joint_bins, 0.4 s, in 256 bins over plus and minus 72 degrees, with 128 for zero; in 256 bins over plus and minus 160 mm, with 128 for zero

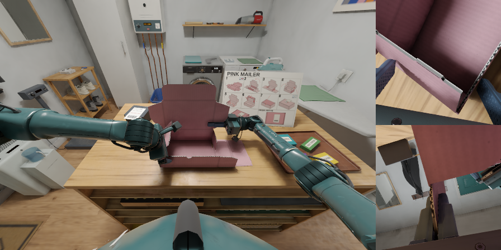R joints 50 26 -44 50 -41 79 -92, 572 -105 109, 0 100 0, -100 0 6, 3. L joints 93 39 -104 126 -128 71 18, 446 91 91, 52 -13 -84, -84 -26 -48, 110. Torso joints 405. Base. Head 0 40. Camera 112 0 483, 77 0 -64, 0 -100 0

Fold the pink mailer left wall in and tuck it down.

124 131 129 137 128 125 125 0 130 106 126 105 153 136 112 255 128 128 128 128 128 128
